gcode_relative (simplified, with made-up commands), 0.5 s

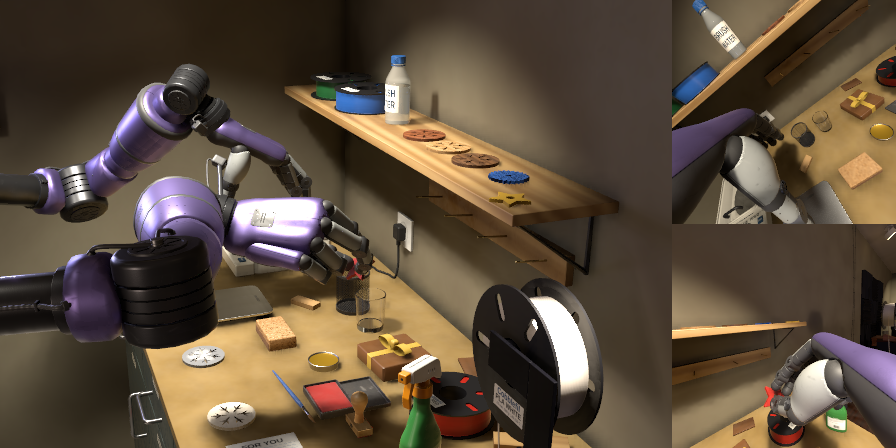R 916 -169 295, 76 13 -64, 47 -79 40, 11, tips 27 57 218, 42 92 220, 10 96 220, -17 76 98, -39 73 89. L 865 271 244, 0 0 -100, -100 0 0, 168, tips 26 18 216, 37 -182 218, 7 -183 219, -22 -184 213, -49 -181 180. Camera 377 -1530 873, 33 89 -33, 94 -35 0

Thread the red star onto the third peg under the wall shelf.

T1 G91 G1 X48.9 Y-21.9 Z30.3 A6.2 B-4.9 C-11.3 S0.0
